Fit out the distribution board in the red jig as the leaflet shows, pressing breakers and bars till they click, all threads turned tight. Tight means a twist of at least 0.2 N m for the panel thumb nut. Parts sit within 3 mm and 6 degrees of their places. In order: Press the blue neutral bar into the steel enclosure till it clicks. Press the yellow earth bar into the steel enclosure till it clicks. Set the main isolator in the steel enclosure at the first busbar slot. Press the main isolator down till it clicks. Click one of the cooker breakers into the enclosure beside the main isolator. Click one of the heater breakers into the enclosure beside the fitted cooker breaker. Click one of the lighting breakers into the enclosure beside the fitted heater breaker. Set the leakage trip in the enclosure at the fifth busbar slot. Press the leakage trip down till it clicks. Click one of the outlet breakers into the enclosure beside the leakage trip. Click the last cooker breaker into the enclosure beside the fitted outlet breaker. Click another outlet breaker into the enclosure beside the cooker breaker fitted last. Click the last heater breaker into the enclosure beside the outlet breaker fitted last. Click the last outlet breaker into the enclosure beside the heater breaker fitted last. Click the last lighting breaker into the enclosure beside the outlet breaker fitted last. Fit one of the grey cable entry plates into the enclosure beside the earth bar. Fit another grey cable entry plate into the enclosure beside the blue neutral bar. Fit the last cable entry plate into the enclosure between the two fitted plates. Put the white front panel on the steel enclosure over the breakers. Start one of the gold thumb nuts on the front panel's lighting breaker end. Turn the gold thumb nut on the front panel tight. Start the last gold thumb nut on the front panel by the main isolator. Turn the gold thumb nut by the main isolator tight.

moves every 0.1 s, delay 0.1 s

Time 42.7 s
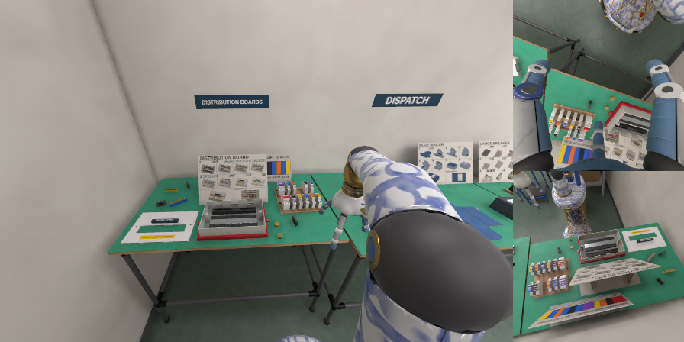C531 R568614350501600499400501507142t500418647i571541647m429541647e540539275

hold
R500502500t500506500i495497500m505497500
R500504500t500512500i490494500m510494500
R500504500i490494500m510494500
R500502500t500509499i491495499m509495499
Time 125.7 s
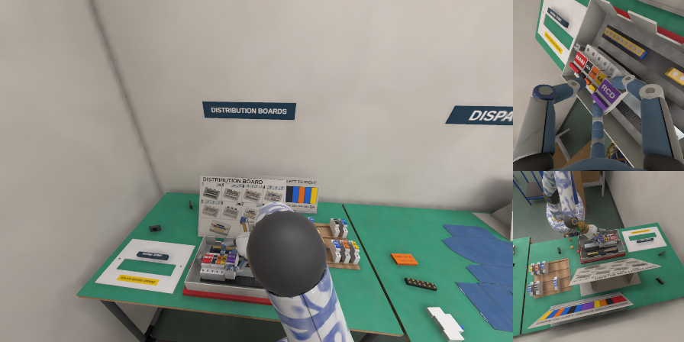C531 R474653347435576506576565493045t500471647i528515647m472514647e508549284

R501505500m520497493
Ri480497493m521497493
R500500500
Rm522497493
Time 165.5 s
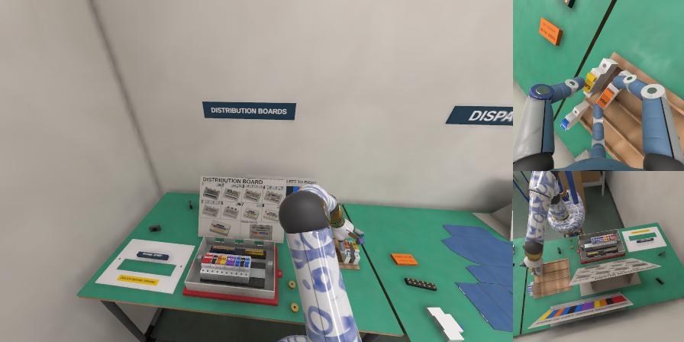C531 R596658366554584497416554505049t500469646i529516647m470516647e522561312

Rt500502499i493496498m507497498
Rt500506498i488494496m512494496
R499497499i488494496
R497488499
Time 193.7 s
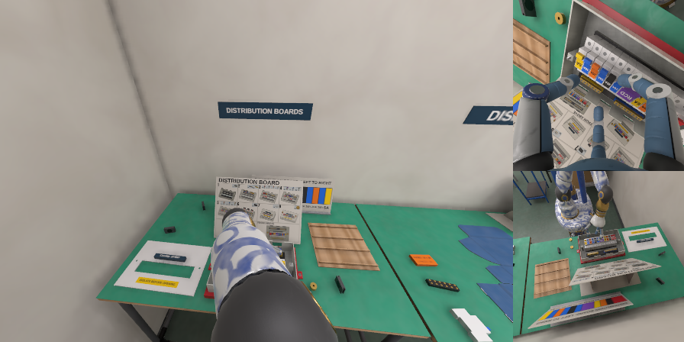C531 R507644343534592521407531518064t500460647i535520647m465520646e503546262

B500546499
B501548499
B501549499
B500550499
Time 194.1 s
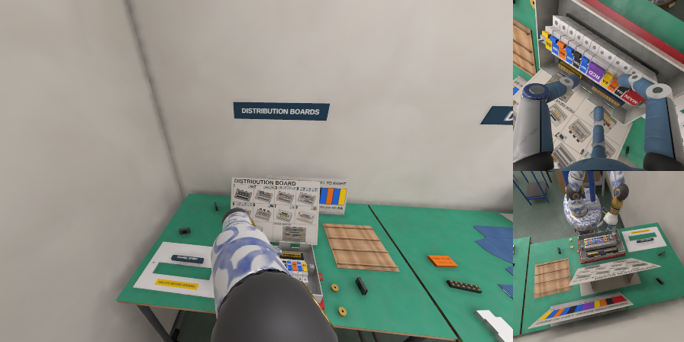C531 R507644343534592521407531518064t500460647i535520647m465520646e503546262

B500549499
B500549499
B500549498
B500547498
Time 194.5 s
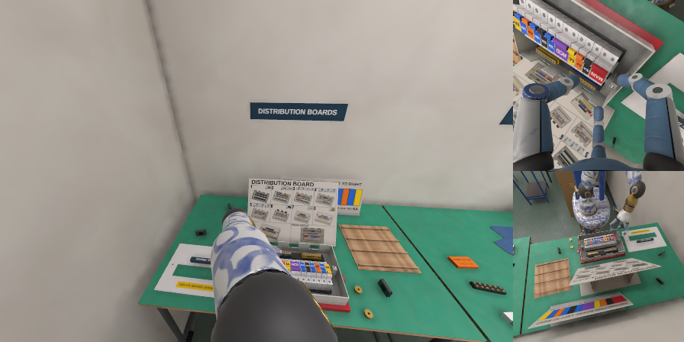C531 R507644343534592521407531518064t500460647i535520647m465520646e503546262

B500544499
B500541500
B500537499
B500534499
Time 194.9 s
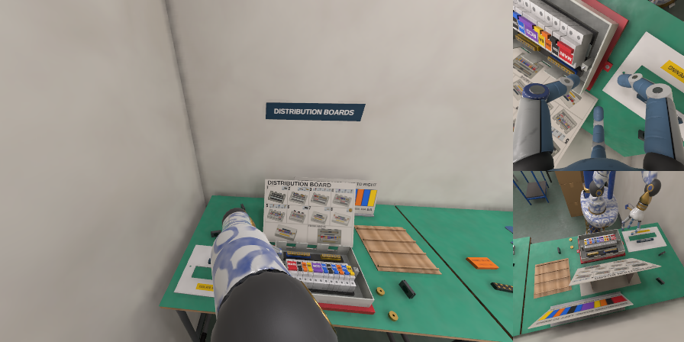C531 R507644343534591521407531518064t500460647i535520647m465520646e503545262

B500530499
B500526499
B500522499
B500516500
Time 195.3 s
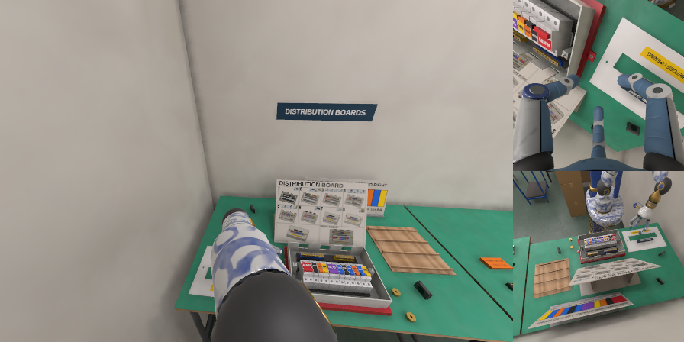C531 R507644343534591521407531518064t500460647i535520647m465520646e503546262

B500511500
B500506500
hold
hold
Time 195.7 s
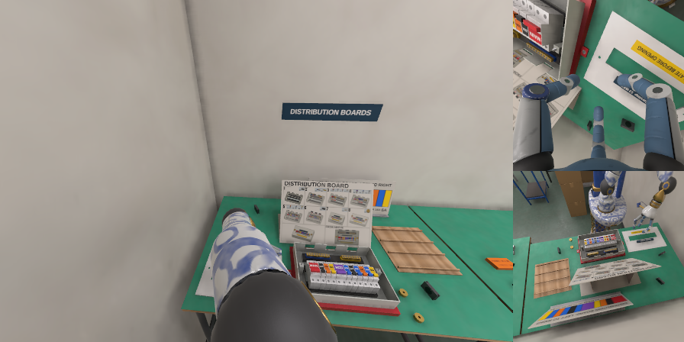C531 R507644343534591521407531518064t500460647i535520647m465520646e503546262

hold
hold
R512498499499499501500t500503500i498498500m502499500
R527497498t500509500i493496500m507496500
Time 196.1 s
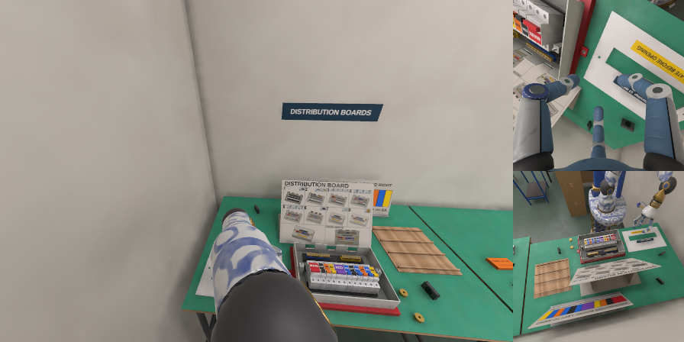C531 R507644343534592521407531518064t500460647i535520647m465520646e503546262

R541500496498498502500t500512500i489494500m510494500
R550503495498498503500t500512500i489494500m510494500
R555505495498498504500t500506500i495497500m505497500e540489503
R556505495497498503500t500503500i496497500m504497500
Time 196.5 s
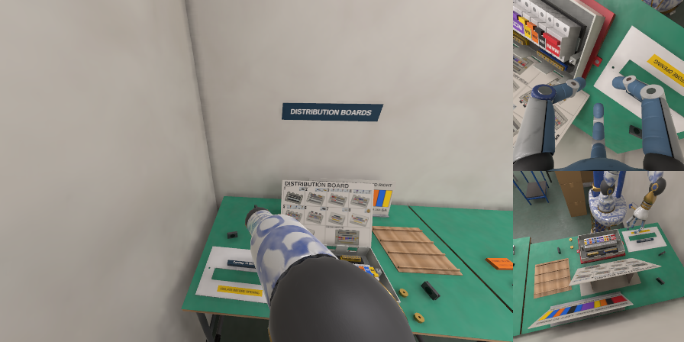C531 R523644342531593520405528514044t500472647i526515647m473516647e517540263

R556505495497497503500t500503499i496498499m503498499
R555505495498497503500t500511496i487492495m512493495
R555505495498498503500t500502499i498499499m502499499
R555504495497498502500t500498501i502501501m499500501
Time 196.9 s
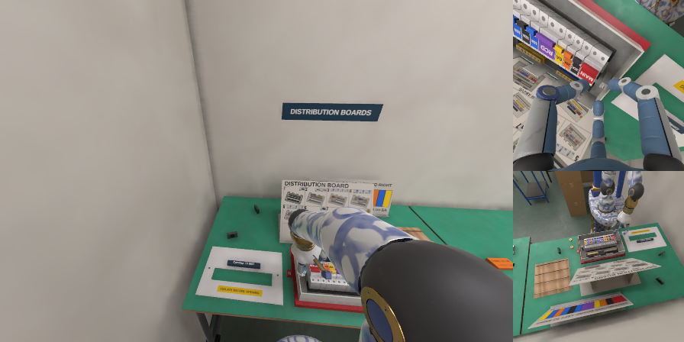C531 R547647340524596517403523509031t500477646i520511646m479512645e535538264

R555503496498498502500t500494502
R556504497498498503500
R557504497498497503500
R557504496498497502500
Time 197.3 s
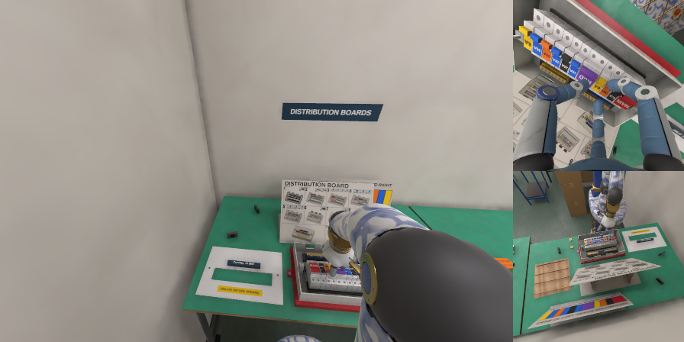C531 R571649338518597513402518505033t500475646i521512646m478512646e534538270

R558503495498498502500
R557503495498498502500
R557504495498498502500
R558504495498497502500
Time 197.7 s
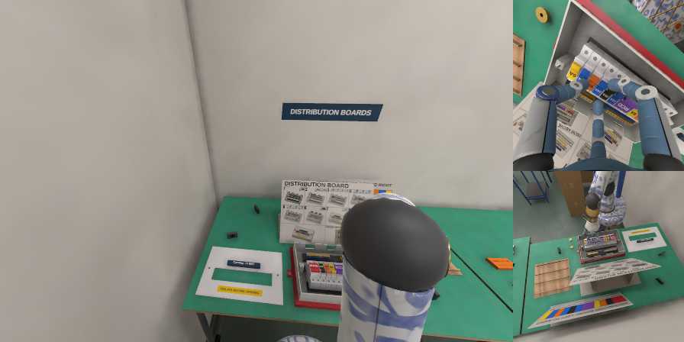C531 R595651336513599510401513501034t500475646i521512647m478512646e538542284

R557504494498497503500
R556504494498498503500
R557504494498498502500e543519517
R557504495497498502500e549518508
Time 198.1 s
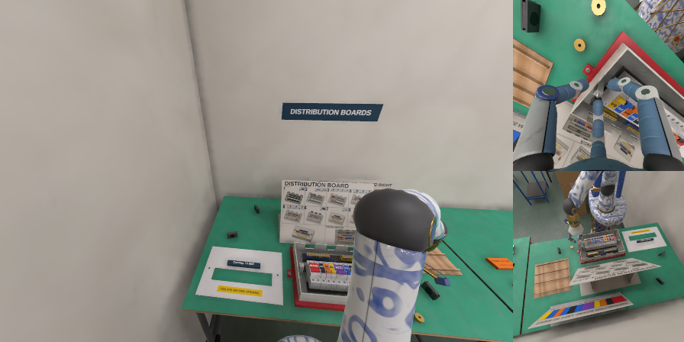C531 R620653334507600506400508497034t500475646i521512647m478512646e552550298

R558503494497498502500e552519501
R556503494498498502500e550523501
R554506494498498502500e548528501
R550511495498498502500e545531500
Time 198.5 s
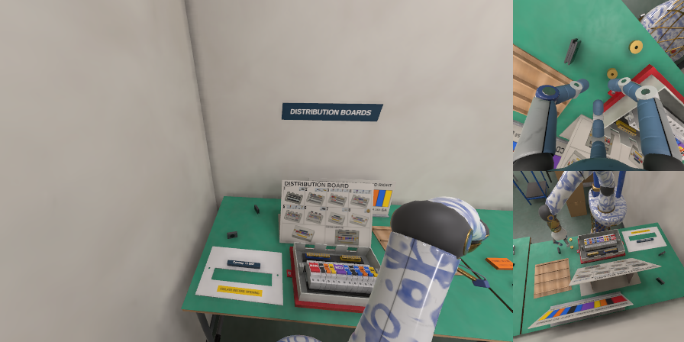C531 R644656332502600502400502493034t500475646i521512647m478512646e574559301

R532518497e530524500
R512521499e514512499
R501514500
hold
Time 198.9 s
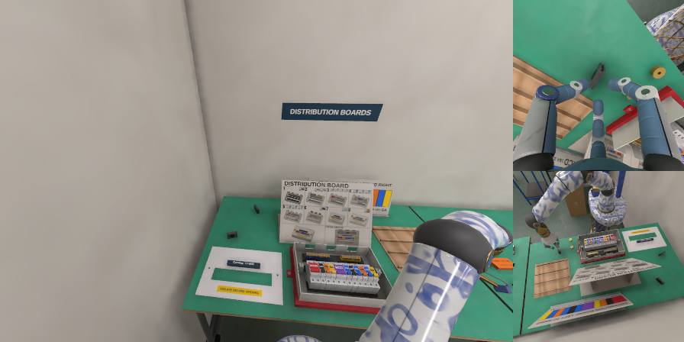C531 R658663330499600500400499491034t500475646i522512647m478512646e588570301

hold
hold
R500509500
R500518500500499500500
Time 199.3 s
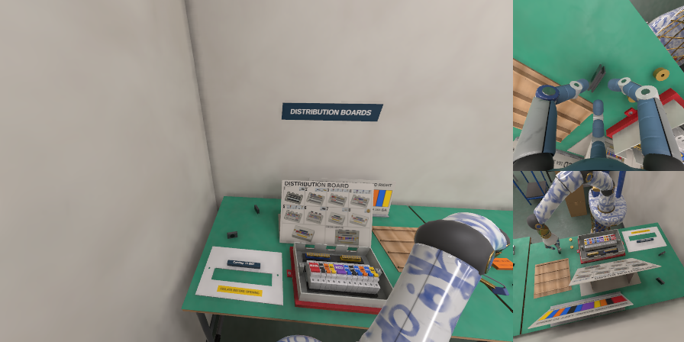C531 R658664330500600500400500491034t500475646i522512647m478512646e588570301

R500521501e508506498
R500519501t500503500i498499500m502499500e508505497
R500511499t500508500i493496500m507497500
Rt500504500i497498500m503499500
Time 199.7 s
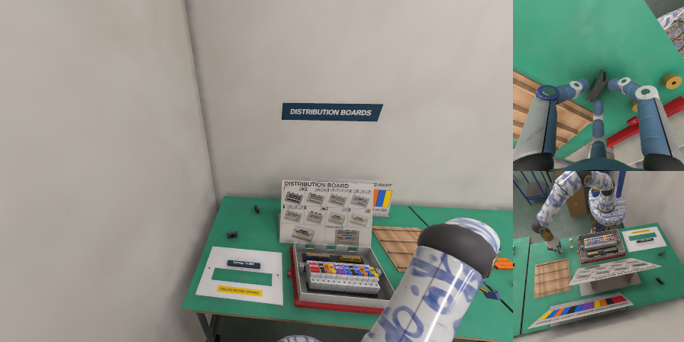C531 R658673331500600500400500490033t500475646i521512647m478512646e591572301

Rt500505498i493496497m507497497
Rt500502500i498499500m501499500
Rt500504501i496498501m503498501
Ri498499501
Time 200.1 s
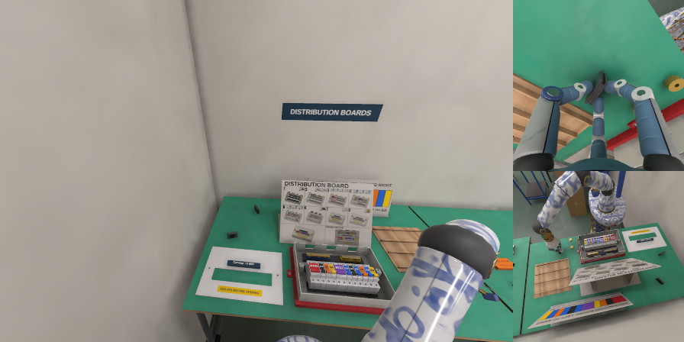C531 R658674331500600500400500490020t500482646i515509645m484509645e591573301

Rt500498500i497498500m503498501
Rt500504498i496497498m504498498
Rt500511495i489493494m511494494
Rt500517492i482489489m517490489
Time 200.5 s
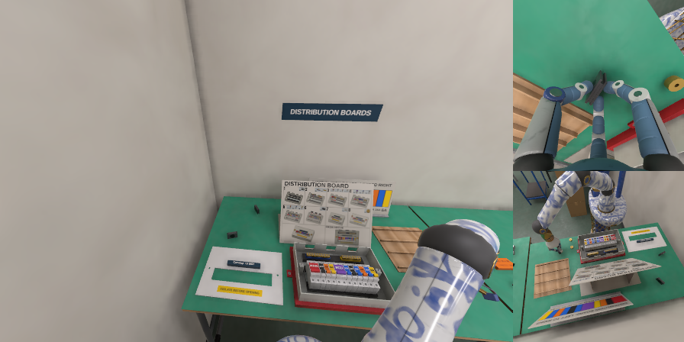C531 R658673331500600500400500490017t500482647i513508647m486508647e591573301

Rt500517492i482488488m516489489
R500498500t500517492i486488490m512489492
R500488501500501500500i487489491m511490492
R497478502500503500500t500516492
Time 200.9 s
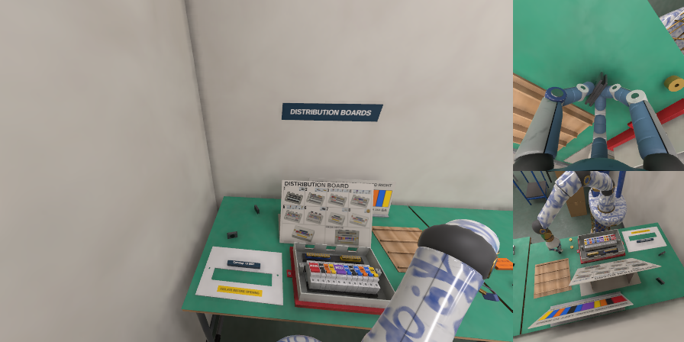C531 R658673331500600500400500490007t500485646i506508644m493508643e591573300

R487479508499511500500i488489490
R478484515498519501500
R474488519497523501500
R472491520497525502500
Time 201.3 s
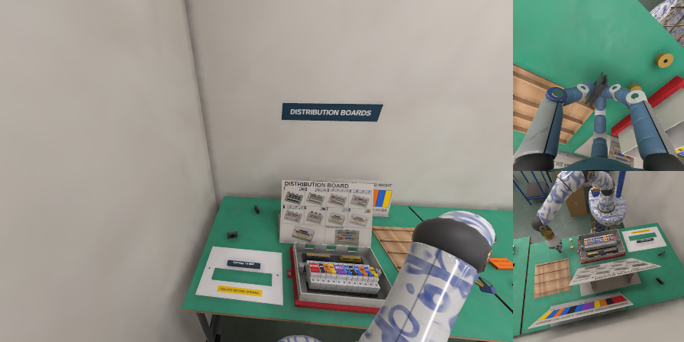C531 R653665334500600499400500506007t500485646i506508644m493508643e586568302

R471491520498525502500
R472491520498525501500
R473491520497525502500
R473491520497525502500
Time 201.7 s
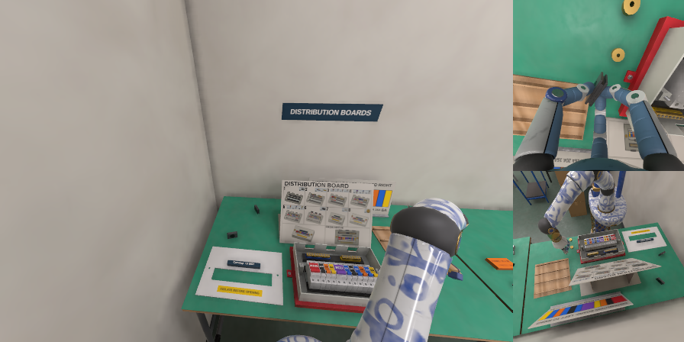C531 R641661343498600496409500542007t500485646i506508644m493508643e577566306

R473492519498525501500e481501512
R472491519498525501500
R472491520498525502500
R473491520497525502500
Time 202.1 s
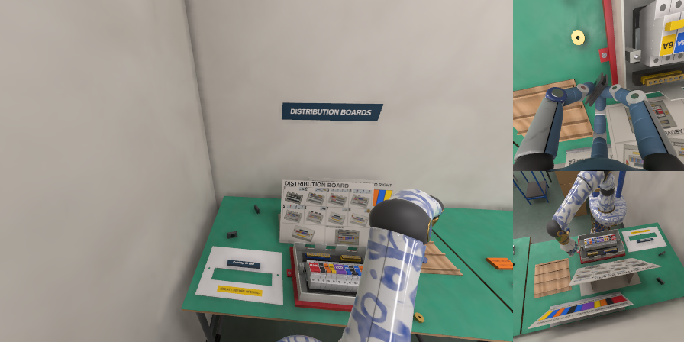C531 R629657351495600494432501573007t500485646i506508644m493508643e569565311

R472491520497525502500
R472491520498525502500
R473491519498525501500
R473491519497525501500
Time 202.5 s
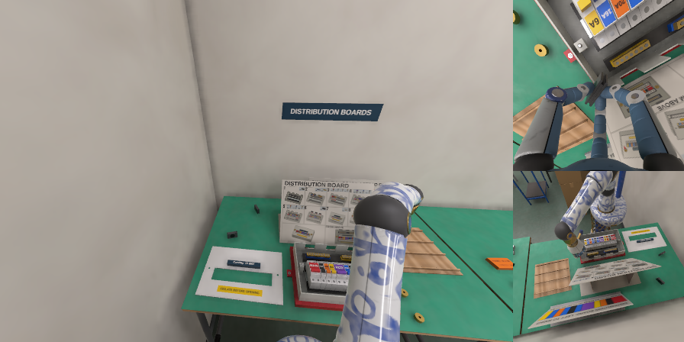C531 R616653360490599493464503593007t500485646i506508644m493508643e562565314

R472492519498525502500
R475496517498523502500
R484506511499515501500
R494515505499506500500e495507508
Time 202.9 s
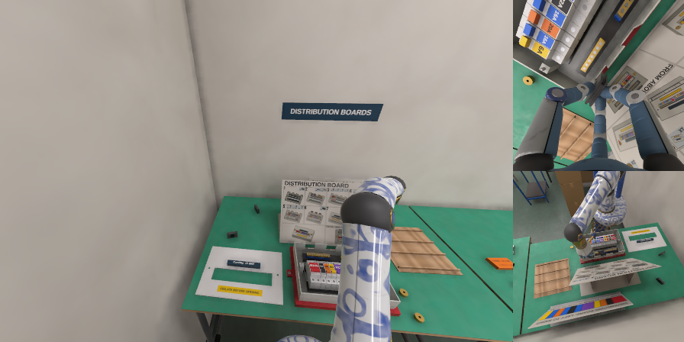C531 R604650368486599494500506600007t500485646i506508644m493508643e556566317

R498512502500502501500
hold
Ri489488491m511489491
hold
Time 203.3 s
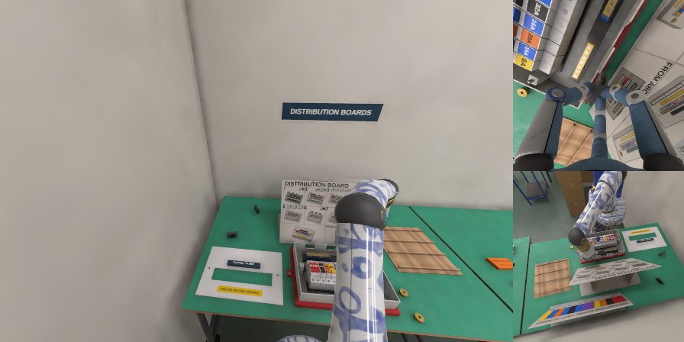C531 R603654369486599494506507600007t500485646i506508644m493508643e555568319

R500500499
R500501497499500500500
R500501496497499499500
R500503498
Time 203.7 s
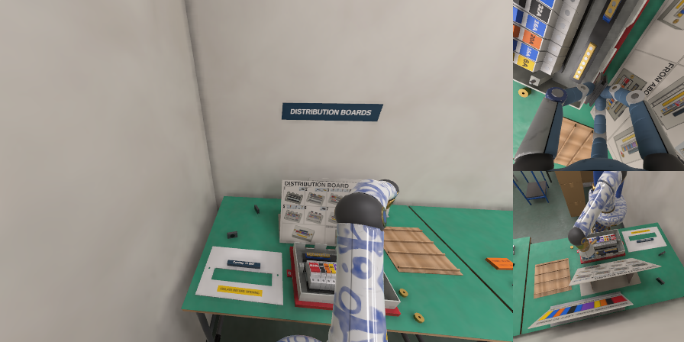C531 R603654368486599493506508600007t500485646i506508644m493508643e555568319

R500505499499500500500
R501505499
R502503500500500499500
R501502500500500496500
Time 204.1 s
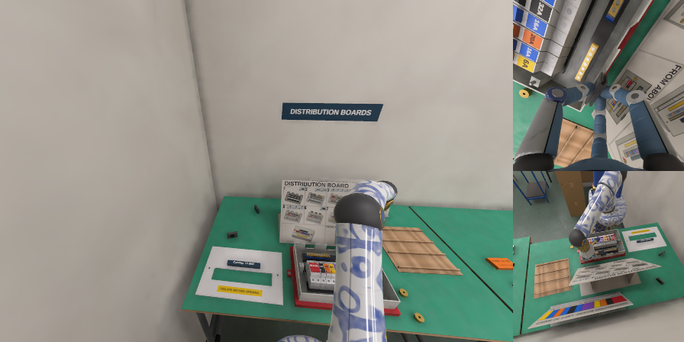C531 R603656368486599491505510599007t500485646i506508644m493508643e555569319

R498502500499500491500
R496503500499500488500
R497504500499500492500
R499504500500500497500
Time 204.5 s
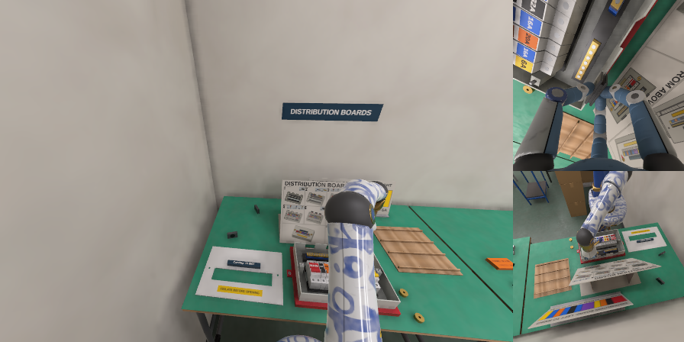C531 R602658368499600490506510599007t500485646i506508644m494508643e550567319

R500505500
R500505500
R500505500
R500505500
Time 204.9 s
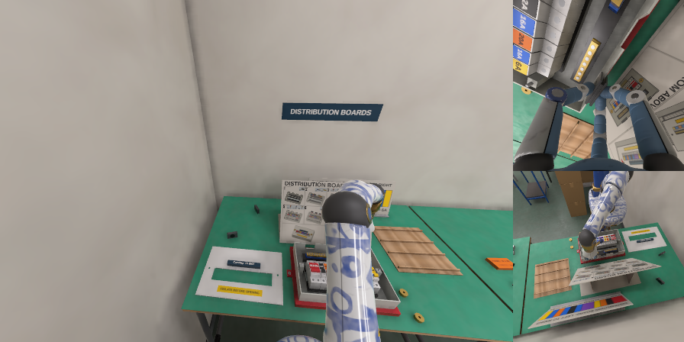C531 R602660368500600490506509599007t500485646i506508644m494508643e548568320

R500506500
R500506500
R500505500
R500505500
